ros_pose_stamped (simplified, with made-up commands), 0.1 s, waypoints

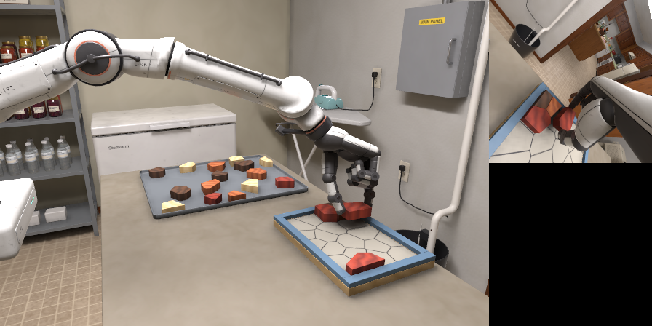R 912 -225 917, 0 -35 -94, 100 1 0, 37, tips 21 27 176, 21 107 178, 9 63 92, -14 60 82, -31 58 75. Base. Camera 382 -844 1283, 35 88 -32, 93 -38 -2
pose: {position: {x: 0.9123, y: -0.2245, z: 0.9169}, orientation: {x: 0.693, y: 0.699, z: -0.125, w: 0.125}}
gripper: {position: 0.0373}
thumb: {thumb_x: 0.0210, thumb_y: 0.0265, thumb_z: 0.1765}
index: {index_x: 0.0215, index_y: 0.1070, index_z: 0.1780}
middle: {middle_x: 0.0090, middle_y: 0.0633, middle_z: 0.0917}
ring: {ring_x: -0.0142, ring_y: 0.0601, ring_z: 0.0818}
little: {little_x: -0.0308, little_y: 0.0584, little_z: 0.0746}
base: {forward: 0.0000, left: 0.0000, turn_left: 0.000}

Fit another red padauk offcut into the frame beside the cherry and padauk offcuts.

pose: {position: {x: 0.9132, y: -0.2237, z: 0.9028}, orientation: {x: 0.691, y: 0.701, z: -0.124, w: 0.123}}
gripper: {position: 0.0224}
thumb: {thumb_x: 0.0212, thumb_y: 0.0332, thumb_z: 0.1756}
index: {index_x: 0.0221, index_y: 0.1016, index_z: 0.1775}
middle: {middle_x: 0.0090, middle_y: 0.0624, middle_z: 0.0923}
ring: {ring_x: -0.0144, ring_y: 0.0605, ring_z: 0.0816}
little: {little_x: -0.0297, little_y: 0.0576, little_z: 0.0755}
base: {forward: -0.0001, left: -0.0001, turn_left: -0.001}
